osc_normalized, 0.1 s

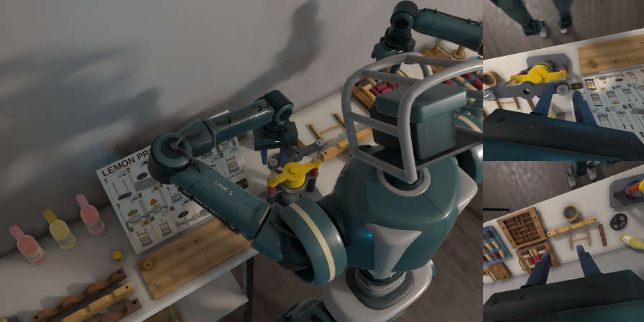R 401 -361 331, 0 0 -100, 9 100 0, 50. L 354 71 284, 0 0 -100, 40 91 0, 37. Base. Camera -243 536 1321, 50 -30 -81, -53 -85 -1

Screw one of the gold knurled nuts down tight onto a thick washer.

[0.000, 0.000, 0.000, 0.000, 0.000, 0.000, 0.09, 0.009, 0.100, 0.050, 0.000, -0.002, 0.014, -0.02, 0.000, 0.000, 0.000]
